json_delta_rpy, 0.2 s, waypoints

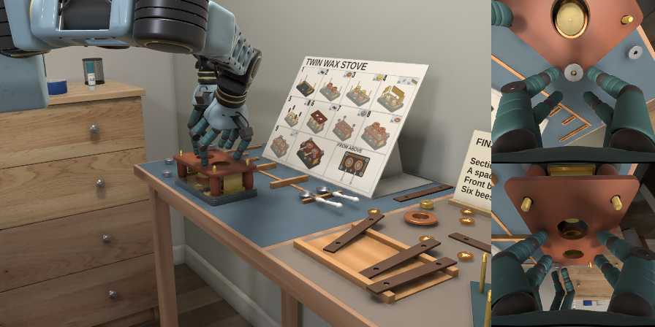R 425 -169 911, 0 47 -88, -100 0 0, 60, tips 19 -39 131, 19 37 131, -19 37 131, -19 -38 131. L 476 -55 909, 1 0 -100, -70 72 0, 31, tips 19 24 131, 19 -23 131, -19 -22 131, -19 22 131. Base. Camera -61 -1103 1179, 49 83 -27, 85 -52 -3

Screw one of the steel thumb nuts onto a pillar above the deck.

{"right": {"position": {"x": 0.9, "y": 0.6, "z": -10.3}, "rotation": {"roll": 0.5, "pitch": 0.1, "yaw": -0.1}, "grip": 0.59, "thumb": {"thumb_x": 1.0, "thumb_y": -5.0, "thumb_z": 0.4}, "index": {"index_x": 0.0, "index_y": 0.9, "index_z": 1.2}, "middle": {"middle_x": 0.0, "middle_y": 0.3, "middle_z": 0.0}, "ring": {"ring_x": 0.0, "ring_y": -0.1, "ring_z": 0.0}}, "left": {"position": {"x": -0.4, "y": 0.0, "z": 16.6}, "rotation": {"roll": -0.3, "pitch": 0.5, "yaw": 8.8}, "grip": 0.32, "thumb": {"thumb_x": 0.0, "thumb_y": 2.4, "thumb_z": -0.1}, "index": {"index_x": 0.0, "index_y": -2.7, "index_z": 0.0}, "middle": {"middle_x": 0.0, "middle_y": -4.0, "middle_z": 0.1}, "ring": {"ring_x": 0.0, "ring_y": 2.6, "ring_z": 0.2}}, "base": {"forward": 0.1, "left": 0.1, "turn_left": 0.0}}
